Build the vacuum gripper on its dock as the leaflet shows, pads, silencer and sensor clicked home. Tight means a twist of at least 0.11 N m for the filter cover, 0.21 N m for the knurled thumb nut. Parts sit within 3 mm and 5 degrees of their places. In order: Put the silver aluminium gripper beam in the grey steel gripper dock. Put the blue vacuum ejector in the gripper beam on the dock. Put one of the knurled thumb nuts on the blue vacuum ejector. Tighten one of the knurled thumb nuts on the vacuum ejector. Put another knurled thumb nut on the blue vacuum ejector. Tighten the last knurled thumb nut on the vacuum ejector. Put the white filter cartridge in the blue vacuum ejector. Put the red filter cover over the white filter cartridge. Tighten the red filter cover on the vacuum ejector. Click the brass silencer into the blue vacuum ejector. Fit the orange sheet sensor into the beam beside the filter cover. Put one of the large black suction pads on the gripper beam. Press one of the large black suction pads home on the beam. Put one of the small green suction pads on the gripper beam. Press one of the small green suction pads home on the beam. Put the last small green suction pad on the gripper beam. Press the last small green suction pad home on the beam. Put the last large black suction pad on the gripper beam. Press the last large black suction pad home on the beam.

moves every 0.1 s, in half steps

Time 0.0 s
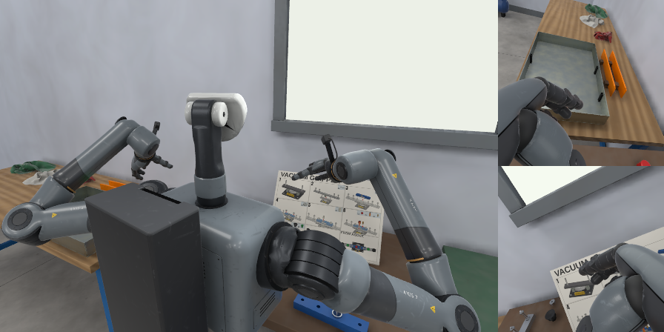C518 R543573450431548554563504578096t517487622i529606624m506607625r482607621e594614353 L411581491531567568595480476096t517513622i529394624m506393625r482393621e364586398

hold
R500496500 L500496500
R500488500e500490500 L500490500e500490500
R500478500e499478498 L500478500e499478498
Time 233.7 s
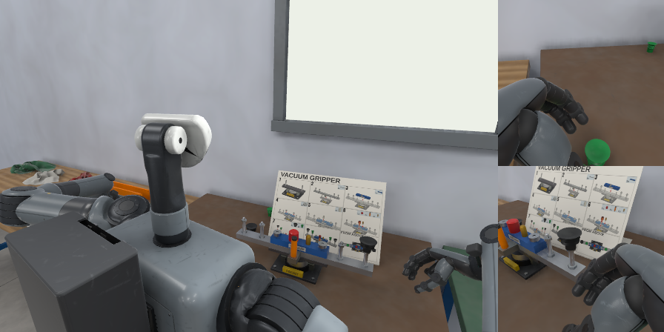C518 R602622389439579507511499599032t516522623i526571625m506571624r487540566e573616300 L390644500558578476462500408050t517486623i527420625m506420624r487460567e354578407

L477532499499496502500
L495522497
L500510500500498500500
hold
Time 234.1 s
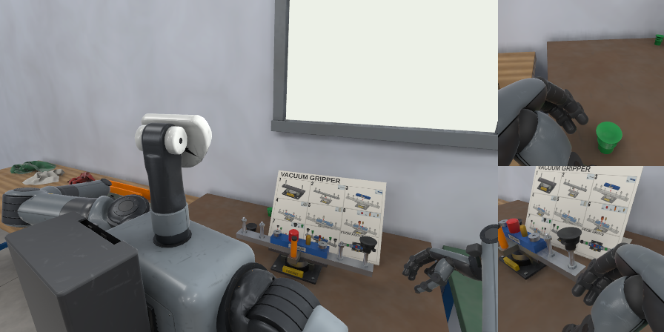C518 R602622389439579507511499599032t516522623i526571625m506571624r487540566e573616300 L387649500558578477464500407050t517486623i527420625m506420624r487460567e354579408

L500500500
hold
hold
L515502502
L530504503
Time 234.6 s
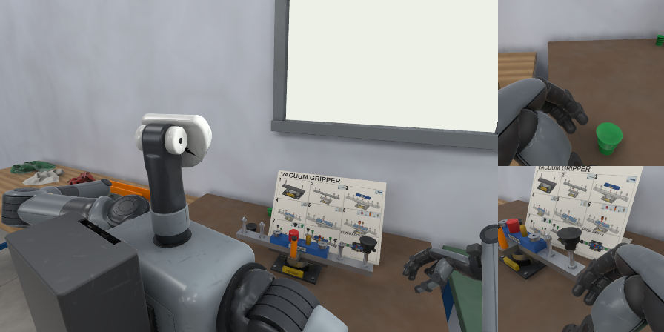C518 R602622388439579507511499599032t516522623i526571625m506571624r487540566e573616300 L387649501558579478464500407050t517486623i527420625m506420624r487460567e354579408

L539508505
L541512504502502501500
L534518500
L524522497500500500500
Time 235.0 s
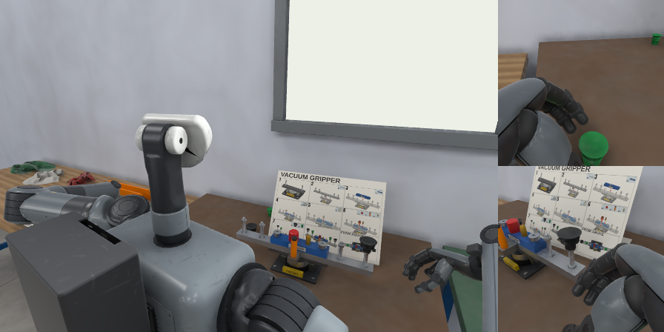C518 R602622389439579507511499599032t516522623i526571625m506571624r487540566e573616300 L396651501557579478463500407050t517486623i527420625m506420624r487460567e355578410

L515522495
L510516497
L506508498
L502502499
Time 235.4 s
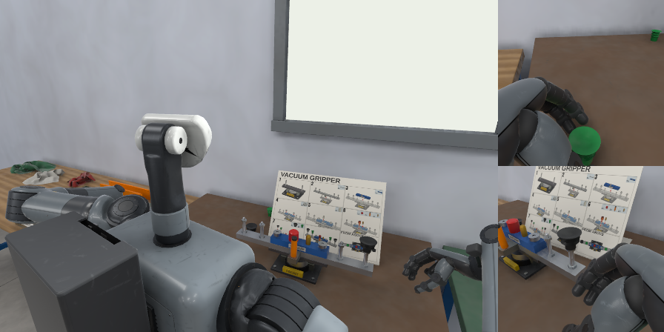C518 R602622389439579507511499599032t516522623i526571625m506571624r487540566e573616300 L399655500557579477463500407050t517486623i527420625m506420624r487460567e355579411

hold
Lt500496500i500503500m500503500
Lt500491500i499508500m500508500
Lt500488500i499512500m500512500
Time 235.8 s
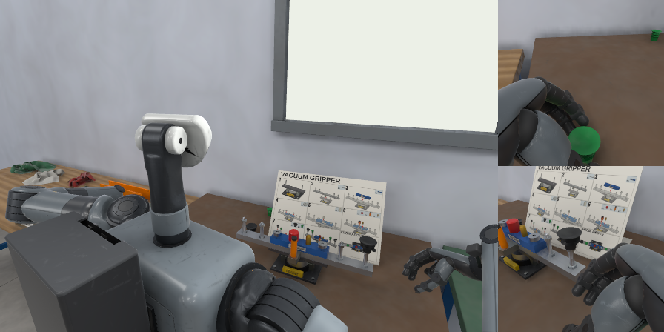C518 R602622389439579507511499599032t516522623i526571625m506571624r487540566e573616300 L399656500557579477464500407040t517481623i526425625m506425624r487460567e355579411

Lt500489500i499512500m500512500
Lt500490500i499512500m500512500
Lt500499500i500505500m500506500
Lt501490497i500505498m500503498r500500498
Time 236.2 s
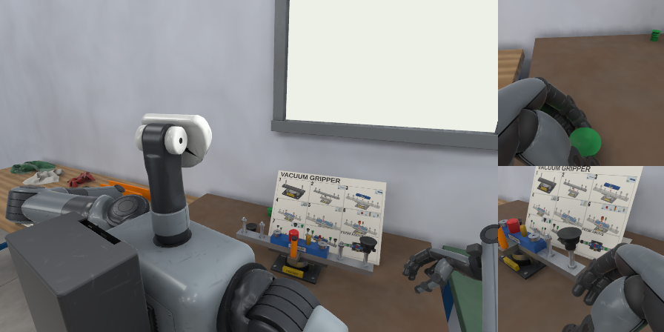C518 R602622388439579507511499599032t516522623i526571625m506571624r487540566e573616300 L399655501557579478464500407026t517477624i525433626m506435625r487460567e355579411

Lt503476492i499510496m500507495r500500497
Lt504467488i499514495m500511494
Li499515495r500500497
Lt503469488i499518494m500515494r500500497
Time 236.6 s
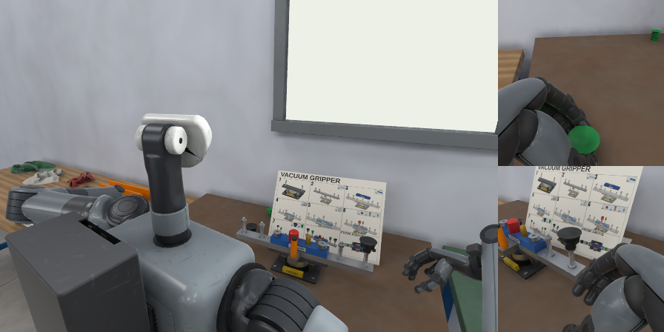C518 R602622389439579507511499599032t516522623i526571625m506571624r487540566e573616300 L399656500557579477464500407023t517473623i525433625m506434624r487460563e355579411

hold
Lr500500497
L500496500t503473490i499516495m500513495
L502484499t503479494i499513497m500510497r500500497
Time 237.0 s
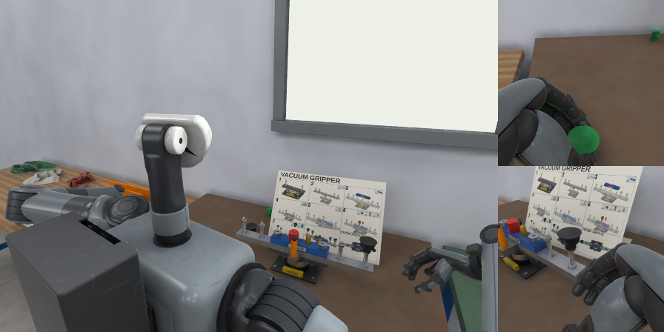C518 R602622389439579507511499599032t516522623i526571625m506571624r487540566e573616300 L399655500557579477464500407023t516473623i525433625m506434624r487460560e355579411

L510470497500502500500r500499497
L533456490500508500500m500511496
L556448485500514500500
L578446481500518500500t503476493i499514496r500499499
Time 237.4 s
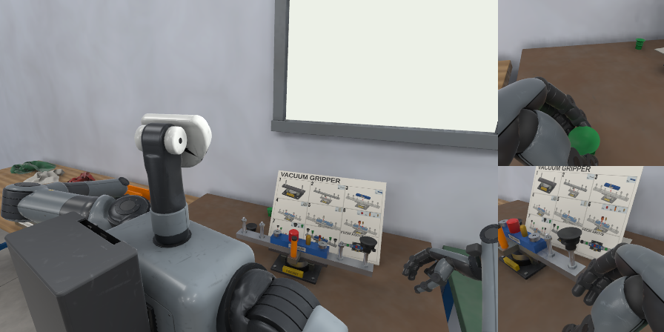C518 R602622388439579507511499599032t516522623i526571625m506571624r487540566e573616300 L407645498555579474457500410024t517474623i525433625m506435624r487459557e355576409

L589446477500520500500t503473490i499515495m500512495
L592448474500520500500t504469489i499517495m500514495r500499499
L594450473500520500500t504468488i499518494m500514494
L597452475500520500500r500499500
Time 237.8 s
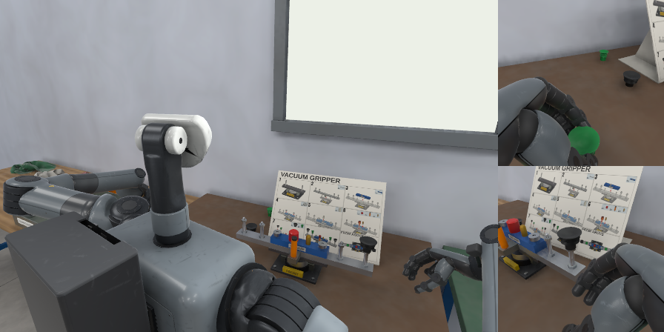C518 R602622388439579507511499599032t516522623i526571625m506571624r487540566e573616300 L425636493551579467445500416023t516474623i525433625m506435624r486458556e356572410

L599454474500520500500
L598456472500520500500
L598458472499518498500e509498535
L601458474499518498500
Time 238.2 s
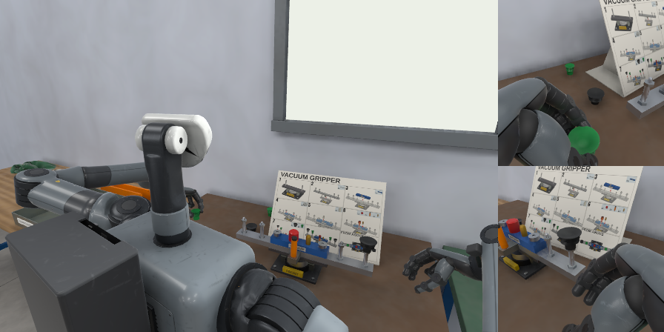C518 R602622388439579507511499599032t516522623i526571625m506571624r487540566e573616300 L449625485545579458432499426023t516474623i525433625m506435624r486457556e357570417

L601460474500520500500
L600464472500520500500
L602464471499518498500
L602466471499518498500
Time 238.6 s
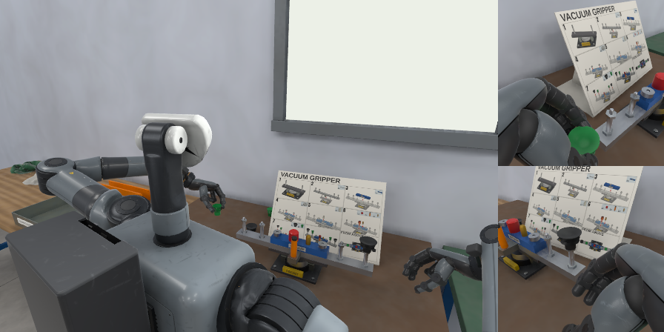C518 R602622389439579507511499599032t516522623i526571625m506571624r487540566e573616300 L471617479538579452422499437023t516474623i525433625m506435624r486457556e363566430

L602468471502518499500
L604470470502520499500
L604476470500520500500
L604484472499518498500
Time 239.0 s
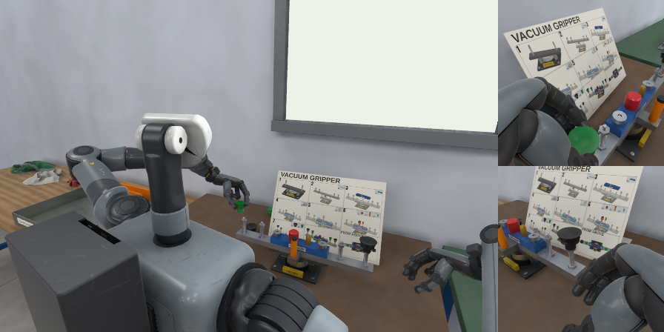C518 R602622389439579507511499599032t516522623i526571625m506571624r487540566e573616300 L493612472530580447414499450023t516474623i525433625m506435624r486457556e375561445

L602492471499518498500
L582512475500516500500
L560528484502512499500e557492535
L529530493
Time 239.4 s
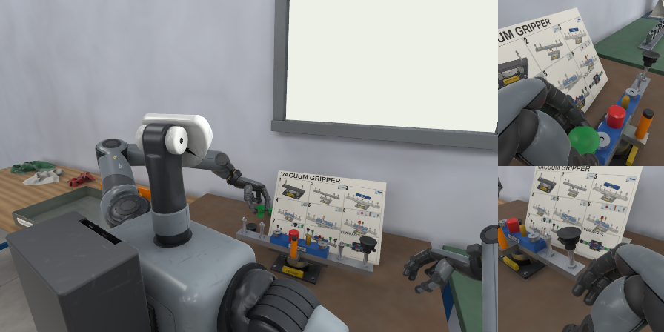C518 R602622388439579507511499599032t516522623i526571625m506571624r487540566e573616300 L508614468524579444409499459023t516474623i525433625m506435624r486457556e391559457

L508522498
L498514499500500500500
L498506501
hold
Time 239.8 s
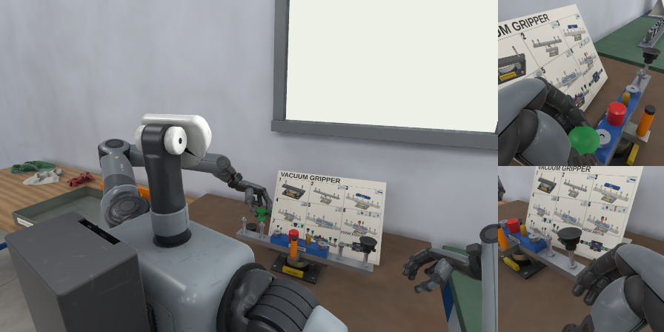C518 R602622388439579507511499599032t516522623i526571625m506571624r487540566e573616300 L509617467524579444409499460023t516474623i525433625m506435624r486457556e392559458

L500500500
hold
hold
hold
L500504500502500499500
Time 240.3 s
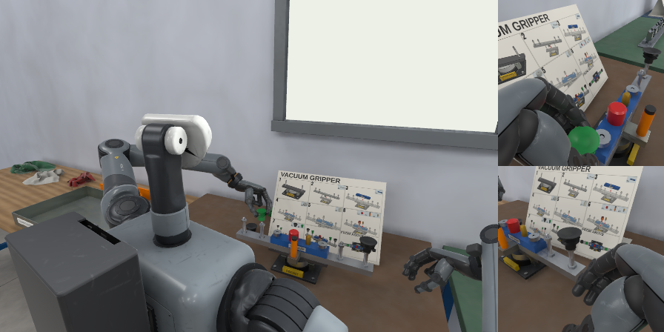C518 R602622389439579507511499599032t516522623i526571625m506571624r487540566e573616300 L509617467524580444409499460023t516474623i525433625m506435624r486457556e392559458

L502508499504500499500
L502510499
L500510500
L498508501
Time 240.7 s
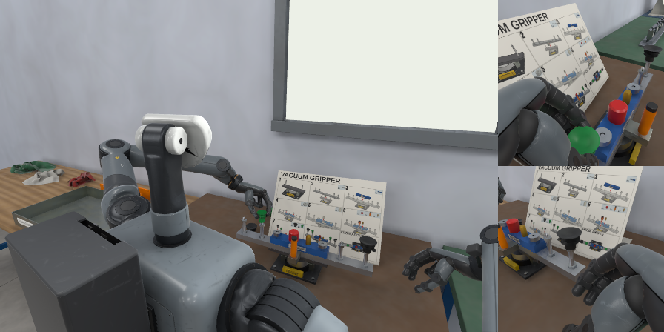C518 R602622388439579507511499599032t516522623i526571625m506571624r487540566e573616300 L509619467524580445409500460023t516474623i525433625m506435624r486457556e393560458

L498508501
L500510500
L500510500t505471490i499516495m500513495
Lt504474491i499515495m500511495
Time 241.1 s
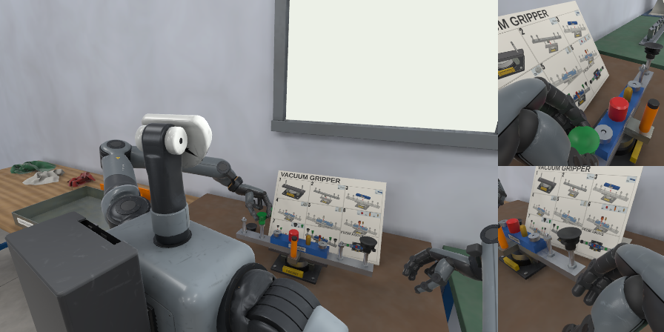C518 R602622388439579507511499599032t516522623i526571625m506571624r487540566e573616300 L509621467524580446409500460023t516474623i525433625m506435624r486457556e393560458

Lt504478493i499513496m500509496
hold
L499500498m500509497
Lt502483495i499510497m500507497
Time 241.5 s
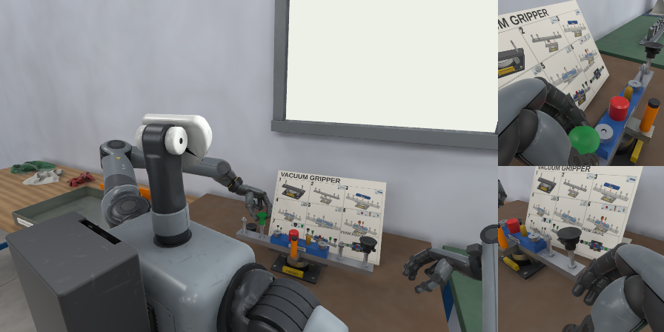C518 R602622388439579507511499599032t516522623i526571625m506571624r487540566e573616300 L509621467524580446409500460023t517474623i525433625m506435624r486457556e393560458

Lt501494499i500504499m500503499
Lt500501500i500499500m500499500
Lt500501500i500499500m500499500
Lt500502500i500498500m500498500
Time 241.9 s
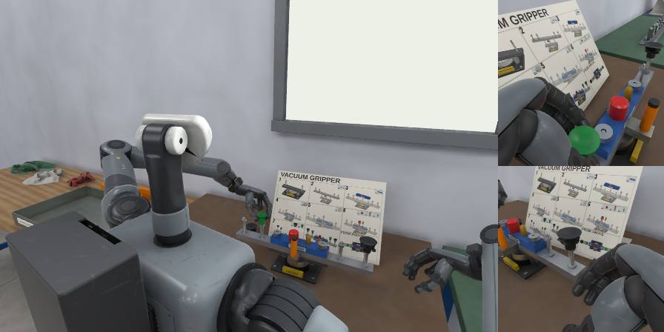C518 R602622389439579507511499599032t516522623i526571625m506571624r487540566e573616300 L509621467524580446409500460027t517476623i526431625m506433624r486457556e393560458

Lt500502500i500498500m500498500
Lt500505500i500495500m500494500r500501502
Lt500510500i501490500m500489500r500501505
Lt500508500i501492500r500501505
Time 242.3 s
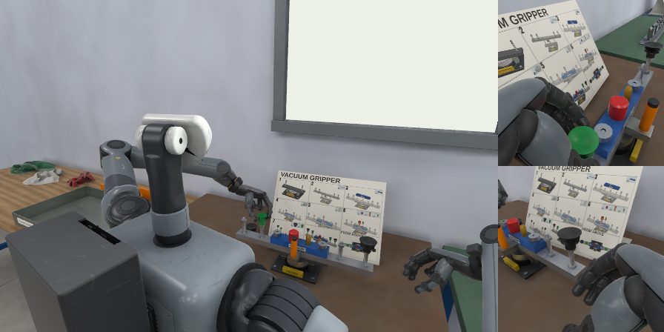C518 R602622389439579507511499599032t516522623i526571625m506571624r487540566e573616300 L509621467524580445409500460038t517480623i526426625m506427624r487458558e393560458

Lr500501505
Lr500501505
Lr500501504
L500496500r500501503
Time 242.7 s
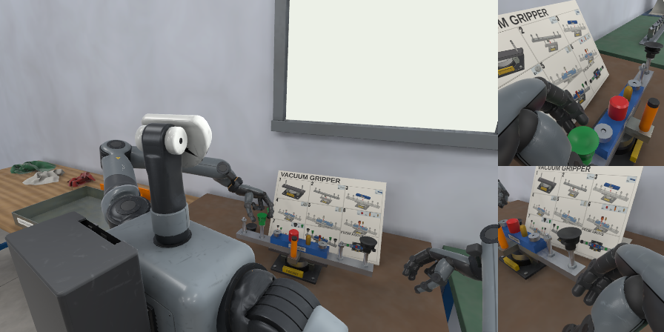C518 R602622389439579507511499599032t516522623i526571625m506571624r487540566e573616300 L509621467524580445409500460048t517485623i526421625m506421624r487459565e393560458

L500480500
L501464502
L507462504
L519468507
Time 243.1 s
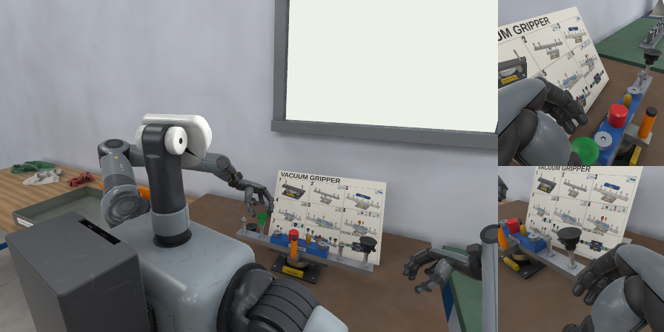C518 R602622388439579507511499599032t516522623i526571625m506571624r487540566e573616300 L510616468524580446409500459048t517486623i526421625m506421624r487460566e392559458

L529484514
L532500517
L529506514e531496513
L521504508
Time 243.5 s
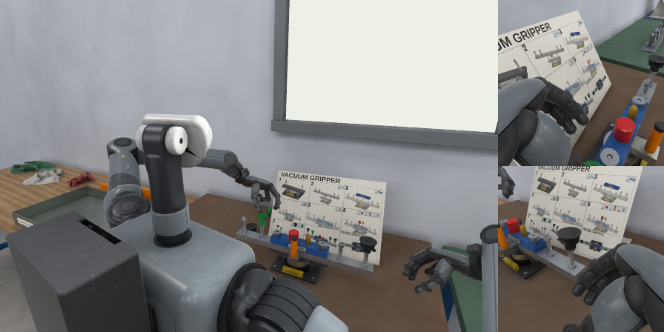C518 R602622389439579507511499599032t516522623i526571625m506571624r487540566e573616300 L516614471524580445408500460048t517486623i526421625m506421624r487460566e399558461

L509506503502500499500
L501512502
L499520502
L499528502
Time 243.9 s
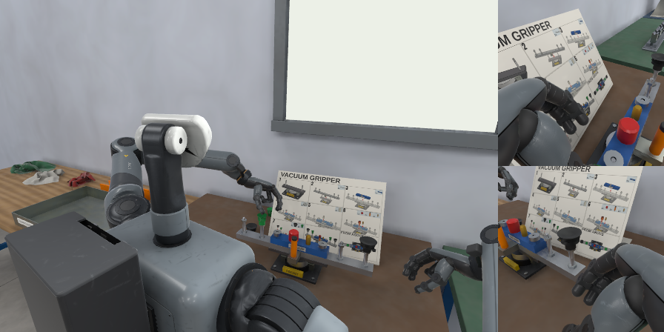C518 R602622388439579507511499599032t516522623i526571625m506571624r487540566e573616300 L518616472524581446408500460049t518486623i526421625m506421624r487460566e400559461

L497532503
L498536501t496500500
L499534498t493500501
hold
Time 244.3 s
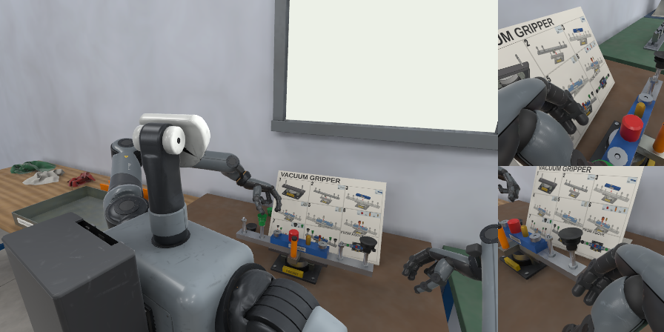C518 R601622388439579507511499599032t516522623i526571625m506571624r487540566e573616300 L517618473524581446409500459048t524485623i526421625m506421624r487460566e401560462

Lt491501501
Lt490501501
L502528493t489501500
L502508491t488502500
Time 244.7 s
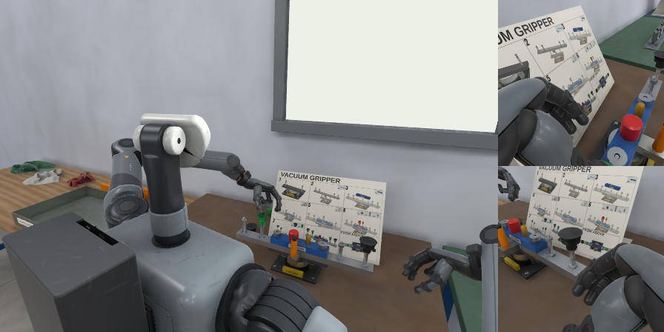C518 R601622388439579507511499599032t516522623i526571625m506571624r487540566e573616300 L517617473524580445409499460047t524485624i526421625m506421624r487460566e401560462

L500484492t486502500
L484460501501492498500t487502499
L462446514501484496500t494501499e451480469
L445472538501478498500t504500500
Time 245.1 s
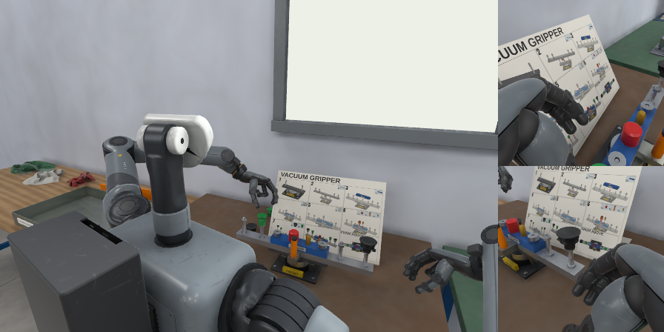C518 R602622388439579507511499599032t516522623i526571625m506571624r487540566e573616300 L513609474528580448412500453049t509486623i526421625m506421624r487460566e395557458

L443512561499476498500t507500500m500499500
L455540579499476498500t507500500
L470548587500476500500i500499500
L481548587500478500500
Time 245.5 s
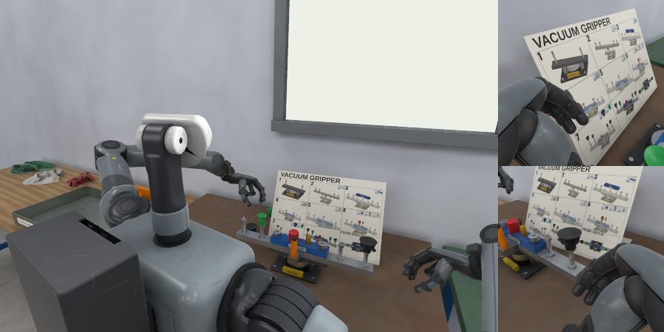C518 R602622389439579507511499599032t516522623i526571625m506571624r487540566e573616300 L504618492538580453422500438049t517486623i527420625m506420624r487460566e390560456

L487546588500476500500
L495544585500476500500e529506518
L500544588499476498500e536508522
L506544590499476498500
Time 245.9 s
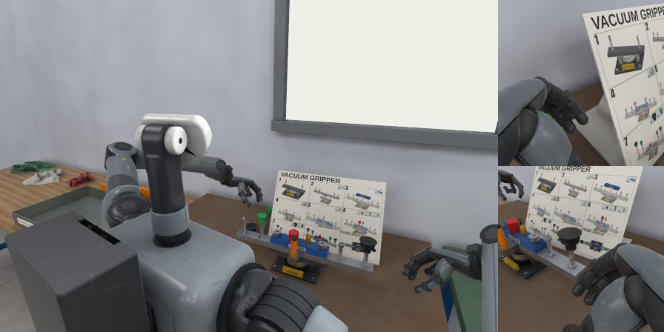C518 R602622388439579507511499599032t516522623i526571625m506571624r487540566e573616300 L503626508545579459432500426050t517486623i527420625m506420624r487460566e395562460

L508544589500476500500
L512542588502474499500
L516544587502474499500
L520544586502476499500
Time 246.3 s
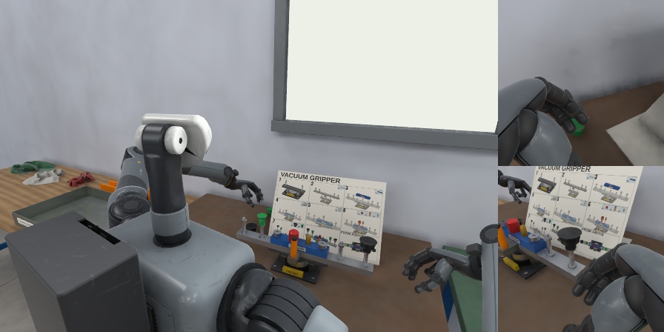C518 R602622388439579507511499599032t516522623i526571625m506571624r487540566e573616300 L507637530552579468449500414050t517486623i527420625m506420624r487460566e406567466

L523544583501476498500e568530523
L524542572501478498500e568526517
L522538558502482499500
L516530533502488499500
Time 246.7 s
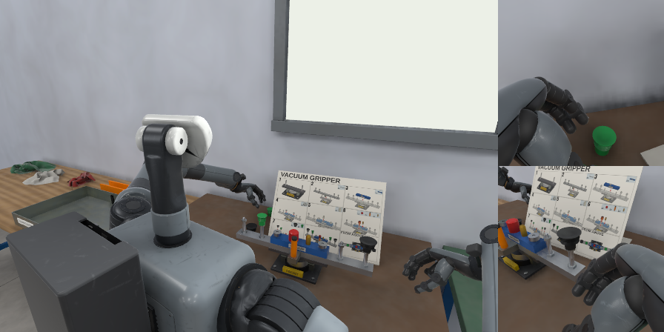C518 R602622389439579507511499599032t516522623i526571625m506571624r487540566e573616300 L511646545557579476461500408050t517486623i527420625m506420624r487460566e419574470

L510524514502492499500
L506512505
hold
L500500500
hold
